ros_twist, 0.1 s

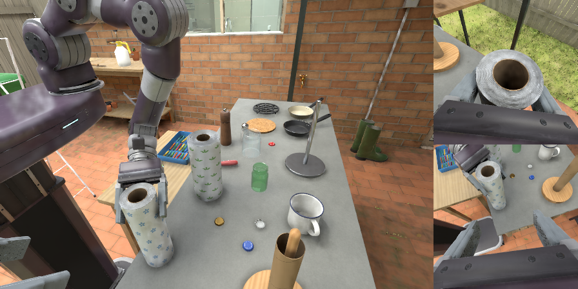R 322 -160 291, 17 66 -73, 98 -19 5, 94. L 329 12 179, 40 -78 -49, -89 -45 0, 80. Base. Camera 596 -206 547, -29 78 -55, 95 32 -5

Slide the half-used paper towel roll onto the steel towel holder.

right_twist: {linear: {x: 0.000, y: 0.000, z: 0.000}, angular: {x: 0.00, y: 0.00, z: 0.00}}
right_gripper: {position: 0.094}
left_twist: {linear: {x: 0.009, y: -0.003, z: -0.003}, angular: {x: 0.00, y: 0.00, z: 0.00}}
left_gripper: {position: 0.077}
cmd_vel: {linear: {x: 0.000, y: 0.000}, angular: {z: 0.00}}
